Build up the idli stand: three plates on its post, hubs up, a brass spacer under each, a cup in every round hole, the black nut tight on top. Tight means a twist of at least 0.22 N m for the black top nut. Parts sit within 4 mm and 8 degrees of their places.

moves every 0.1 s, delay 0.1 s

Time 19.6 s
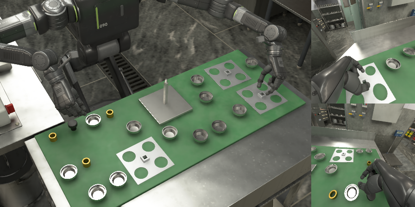C546 R439741475546588508517500401000t515535624i516558626m506543574r490540566l479539560e336703517 L611755518460589476449500586020t515478624i515429625m506456575r490459566l479461560e573717613

R513494506t500506500i501494500
hold
Rt500503499i500496499
Rt500507498i501493498m500500498r500500498l500501498
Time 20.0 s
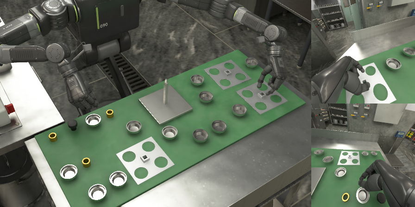C546 R447738478546588508517500401000t515540625i517553626m506543574r490540566l479539560e342705510 L611755518460588476449500586020t515478624i515429625m506456575r490459566l479461560e573717613

R499500500t500506498m500500497r500500497l500500497
Ri501494498
Rm500500497r500500497l500500498
Rr499501498
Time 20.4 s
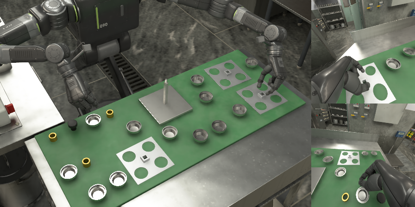C546 R447738478546588508517500402000t515541625i517552626m506543572r491540564l479539557e342705510 L611755518460588476449500586020t515478624i515429625m506456575r490459566l479461560e573717613

R498499500t501505499i501495499
R493501498t500496499i500503500m500500501r500500501l501500501
R486503495t500485500i498518502m500500503r500500502
R474507491t500482499i498521500m500500504r500499503l501499503
